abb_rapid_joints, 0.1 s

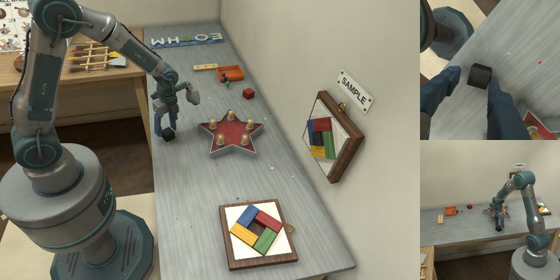R joints -29 23 119 0 38 84, 433 218 50, 0 0 -100, 82 58 0, 57. Torso joints 82. Base. Camera 526 -620 822, 6 70 -72, 100 -8 0
MoveAbsJ [-28.6,22.7,119.2,-0.5,37.9,83.8], vmax, fine, tool0;
g_MoveTo 57.0;
Set_torso [81.7];
Set_base [0.0,0.0,0.0];

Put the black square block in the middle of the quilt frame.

MoveAbsJ [-28.6,23.8,120.1,-0.5,35.9,83.9], vmax, fine, tool0;
